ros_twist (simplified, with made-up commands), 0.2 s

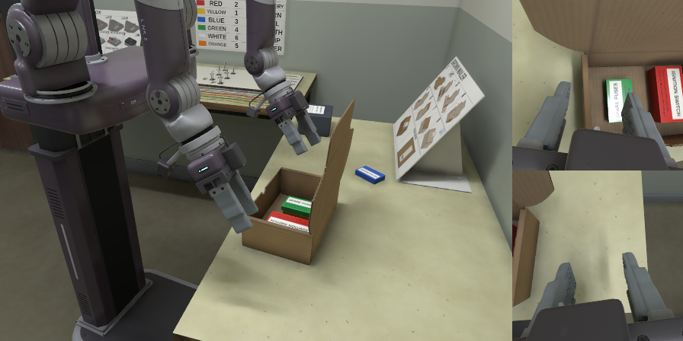R 471 -229 171, 55 -2 -84, 26 -95 19, 51. L 473 107 159, 61 -14 -78, -21 -98 1, 55. Base. Camera 697 -700 549, -35 80 -49, 91 41 1

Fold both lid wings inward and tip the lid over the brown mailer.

right_twist: {linear: {x: 0.084, y: 0.060, z: 0.062}, angular: {x: 0.29, y: -0.19, z: 1.03}}
right_gripper: {position: 0.048}
left_twist: {linear: {x: 0.006, y: 0.213, z: 0.067}, angular: {x: 0.33, y: -0.78, z: -0.38}}
left_gripper: {position: 0.053}
cmd_vel: {linear: {x: 0.000, y: 0.000}, angular: {z: 0.00}}
